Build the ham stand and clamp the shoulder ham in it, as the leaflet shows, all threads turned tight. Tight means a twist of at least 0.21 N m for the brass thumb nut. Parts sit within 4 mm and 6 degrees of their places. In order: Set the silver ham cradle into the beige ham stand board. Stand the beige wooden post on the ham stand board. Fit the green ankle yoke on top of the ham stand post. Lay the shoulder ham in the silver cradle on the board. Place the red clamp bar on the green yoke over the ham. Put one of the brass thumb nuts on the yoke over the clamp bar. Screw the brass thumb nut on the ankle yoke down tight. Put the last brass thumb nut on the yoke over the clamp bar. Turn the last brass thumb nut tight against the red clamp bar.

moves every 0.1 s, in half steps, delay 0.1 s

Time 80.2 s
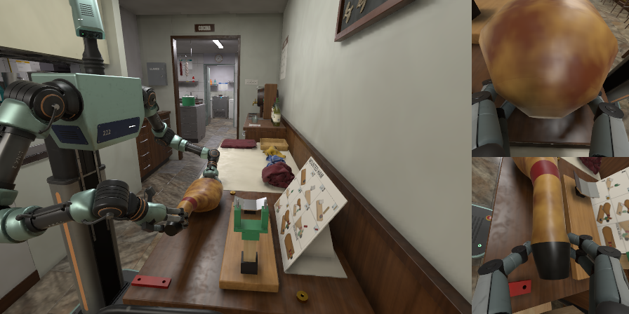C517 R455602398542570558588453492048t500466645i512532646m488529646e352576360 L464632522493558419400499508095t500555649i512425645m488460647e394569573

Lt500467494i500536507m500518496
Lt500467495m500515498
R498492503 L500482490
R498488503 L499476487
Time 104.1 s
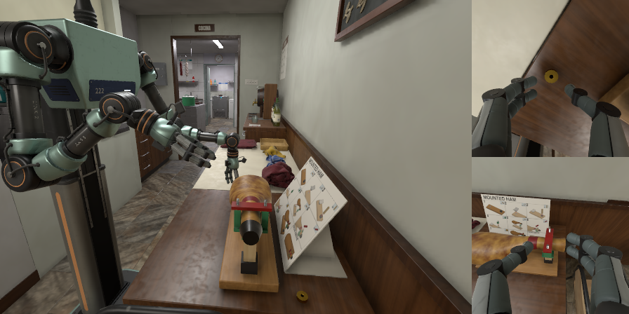C517 R484541383586551501505493400052t500464645i512534647m488534647e367554387 L498621523500600500546500411046t500533646i512469647m488470647e420549531

Lt500501500m500498500
R497498500 L498512499
L500534497t500498500i500501500m500501500
L500542497t500494500i500505500m500505500
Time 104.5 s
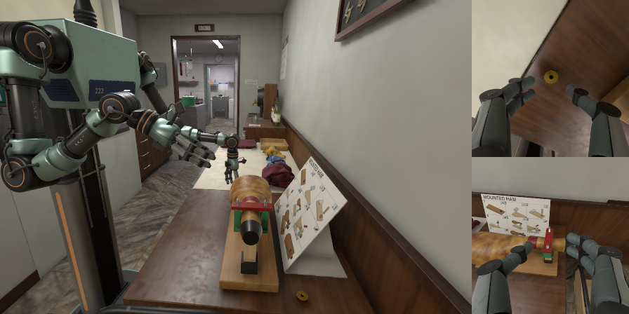C517 R484541383586551501505493400052t500464645i512534647m488534647e366554387 L498624522500600500546500411048t500533646i512468646m488468647e421548530

L500538500
L500532500i500505500m500505500
L497532500t500496499i500502500
L497524500t500492498i500505499m500506499
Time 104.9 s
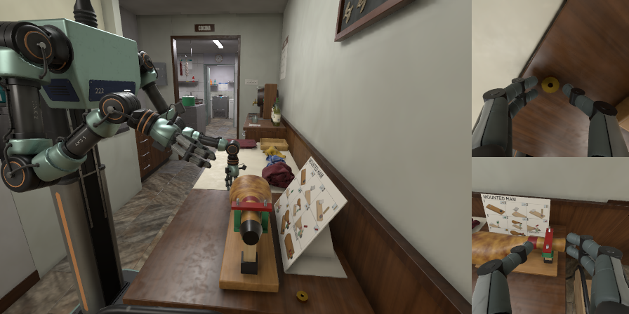C517 R484541383586551501505493400052t500464645i512534647m488534647e366554387 L498633522500600500546500411037t500528646i512473646m488473647e423547528

L498510499t500492500i500507500m500508500
L498502499t500490500i500511500m500512500
L497500500t500497501i500510501m500504501
Lt500501500i500501500m500505500
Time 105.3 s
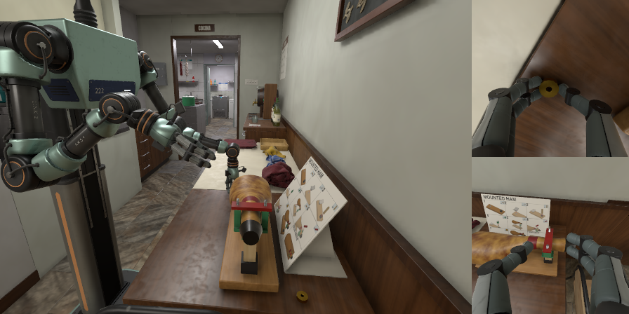C517 R484541383586551501506493400052t500464645i512534647m488534647e366554387 L498634522500600500546500411022t500520646i512480647m488481647e424547528

Lt500495498i500503498m500503498
L497500500498500499500t500488496i500506497m500507497
L498484499t500482493i500511496m500510496
L499460502m500511496
